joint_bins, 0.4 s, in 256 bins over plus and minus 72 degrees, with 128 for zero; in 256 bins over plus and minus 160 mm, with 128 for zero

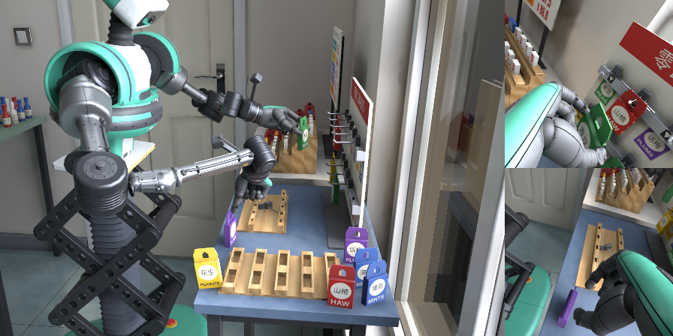R joints 40 56 -43 107 102 -79 -38, 371 -152 107, -36 8 -93, 17 99 1, 18, tips 15 23 125, 15 70 125, 7 44 74, -10 40 66, -21 39 60. L joints 48 41 -61 129 -12 -100 150, 525 126 234, 83 -31 -46, -35 -94 0, 31, tips 14 -14 124, 15 -75 125, 6 -45 62, -10 -43 56, -22 -42 50. Torso joints 255. Base. Camera 528 -1213 583, -11 94 -33, 99 11 0

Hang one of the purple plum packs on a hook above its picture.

127 126 126 124 128 127 126 49 128 128 128 128 128 128 128 128 128 128 128 128 128 128 128 121 114 151 110 116 118 117 42 128 128 128 128 128 128 128 128 128 128 128 128 128 128 128 128 128 128 128
